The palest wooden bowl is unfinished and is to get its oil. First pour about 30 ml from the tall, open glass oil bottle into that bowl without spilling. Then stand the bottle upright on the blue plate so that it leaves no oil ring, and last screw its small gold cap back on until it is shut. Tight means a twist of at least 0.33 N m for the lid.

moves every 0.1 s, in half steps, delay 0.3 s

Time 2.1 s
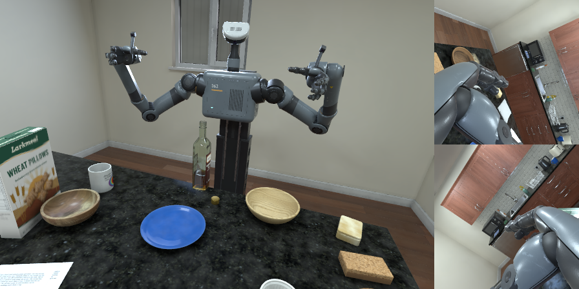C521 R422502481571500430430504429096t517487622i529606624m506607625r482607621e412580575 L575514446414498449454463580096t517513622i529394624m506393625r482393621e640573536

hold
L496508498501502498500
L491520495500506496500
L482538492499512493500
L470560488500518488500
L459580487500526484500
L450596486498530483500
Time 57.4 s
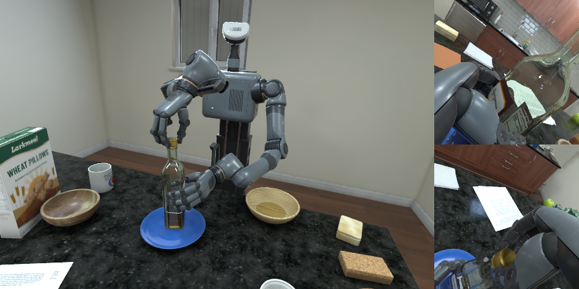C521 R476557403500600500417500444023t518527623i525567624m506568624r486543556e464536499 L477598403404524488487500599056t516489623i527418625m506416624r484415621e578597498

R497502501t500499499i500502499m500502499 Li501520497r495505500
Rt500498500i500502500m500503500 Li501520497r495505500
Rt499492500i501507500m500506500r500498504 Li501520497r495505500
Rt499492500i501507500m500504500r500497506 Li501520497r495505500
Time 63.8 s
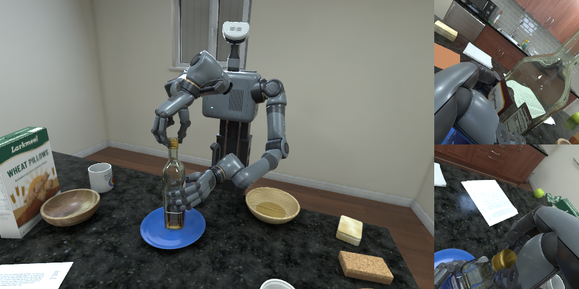C521 R477558403500600500416500445023t513527623i525565624m506567624r486543556e464536498 L477598403404524488488500599056t516489623i527418625m506416625r484414621e579597498

Li502520497m499514497r495506500
Li502520497m499513497r495505500
L500498500500500500500i502520497m499513497r495505500
Li502520497m499514497r495505500
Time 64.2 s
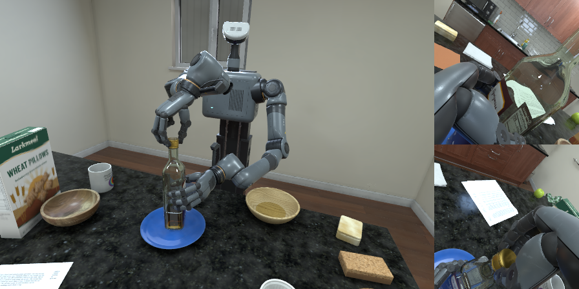C521 R477558403500600500417500445023t514526623i525565624m506567624r486543556e464536498 L477598403404524488488500599056t516489623i527418625m506416625r484415621e579597498

Li502520497m499514497r495505500
Li502520497m499514497r495505500
Rt513537484 L499498502500500500500i502520497m499514497r495505500
Li502520497m499514497r495505500
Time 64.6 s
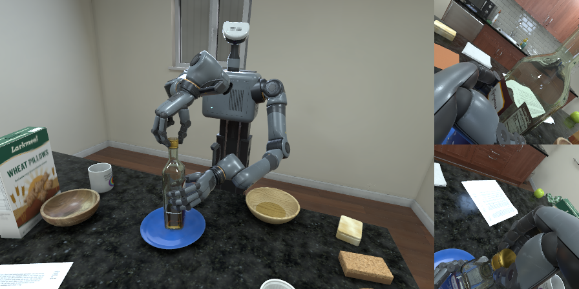C521 R477558403500600500417500445023t515526623i525565624m506567624r486543556e464536498 L477598403404524489489501599056t516489623i527418625m506416625r484414621e579596497

Li502521497m499514497r495505500
Lt506460490i502521497m499514497r495505500
Li502521497m499514497r495505500
R499500502500504500500t506520494i499491497m500491496 Lt503479497i501510499m499507499r499502500
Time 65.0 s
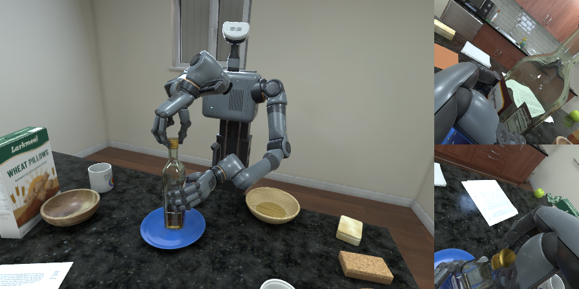C521 R477558403500600500417500445023t516526623i525565624m506566624r486543556e464536498 L477598404404524490490500600056t516489623i527417625m506416625r484414621e580596496

Rt499500500i500499500m500499500 Lt499500500i500501500m500501500r500499500
Rt500499500i500501500m500501500 Lt500501500i500499500m500499500
Rt501499500i500502500m500501500 Lt500501500i500499500m500498500r500498500
Rt502499500i500503500m500502500 Lt501501500i500498500m500498500r500498500
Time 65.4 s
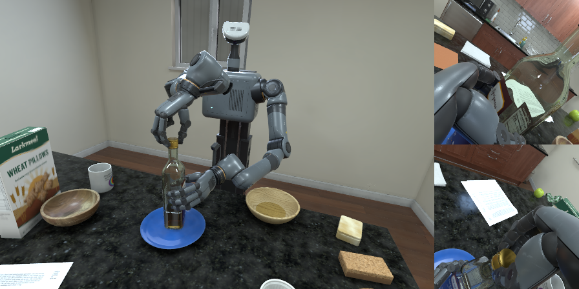C521 R476558403500600500416500446025t515525623i525566624m506567624r486543556e464536498 L477598404404524490490500600057t516490623i527417625m506415625r484414621e580596496

Rt501498500i500503500m500503500 Lt501501500i500497500m500497500r500497500
Rt501492500i501509500m500508500r500499504 Lt501509500i501491500m500492500r499492500
Rt501489500i501512500m500512500r500499505 Lt501512500i501487500m500488500r499487500
Rt501492500i501509500m500508500r500499505 Lt500511500i501489500m500488500r499488500
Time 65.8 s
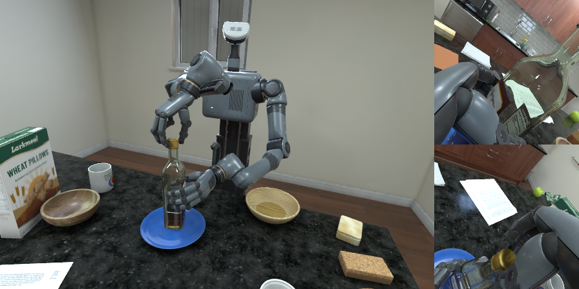C521 R477558403500600500416500446030t516523624i526569624m506569624r486543556e465535498 L477598404404524490489501599062t516492623i527414625m506413625r484411621e579596497

Rr500499505 Li500495500m500494500r499494500
Rr500499505 Lt500501500i500501500m500500499r500500499
Rt500501500r500499504 Lr500503500
Rt500501500 Lm500502500r500504500
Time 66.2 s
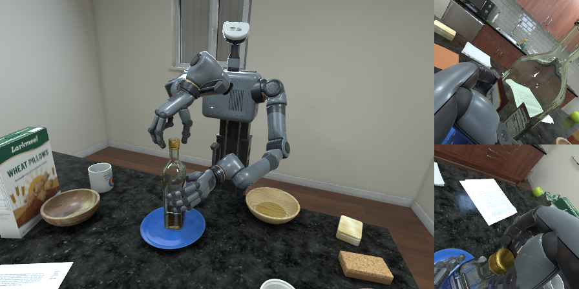C521 R476558403500600500416500446050t517513624i527580624m506580624r487541563e465535498 L477598404404524489489501599088t516505623i528401625m506400625r482398621e579596497

hold
hold
hold
R500496500
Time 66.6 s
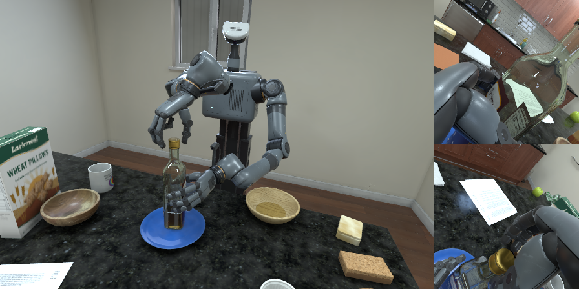C521 R477558403500600500416500446050t517514624i527580624m506580624r487540566e465535498 L477598404404524489489500599085t516504623i528403625m506402625r483402621e579596497

R499492502
R500482504
R500472509
R500458516 L504500500500498500500t500505500i501494500m500494500r500495500
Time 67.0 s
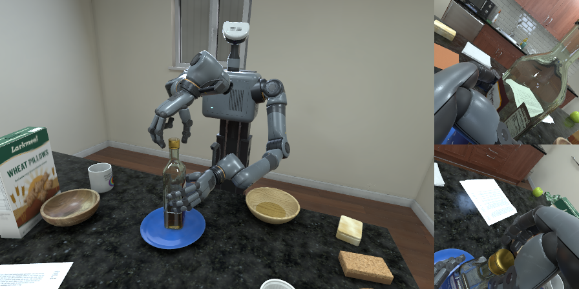C521 R477557404500600500416500446050t517514624i527580624m506580624r487540566e465535498 L477598404404524489489500599085t516504623i528403625m506402625r483402621e579596497

R499448527e471476502 L512502500500496500500t500507499i501492499m500492500r499493500
R499444531e466474504 L521502500500496500500m500494500
R498450533 L528498504
R500460530 L540494506
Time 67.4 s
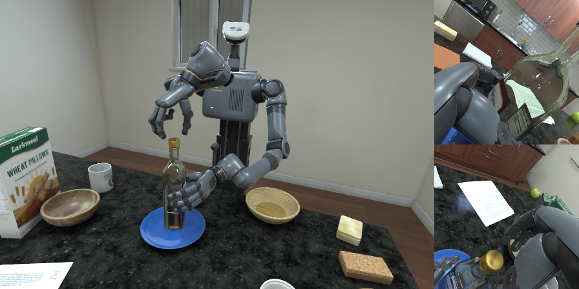C521 R477549407500600500416500446050t517514624i527580624m506580624r487540566e462532499 L478598403404524488488500599095t516508623i529397624m506397625r482398621e579596498

R500470521 L556490506
R500484512 L567488507
L570486509
L568482510e553498520
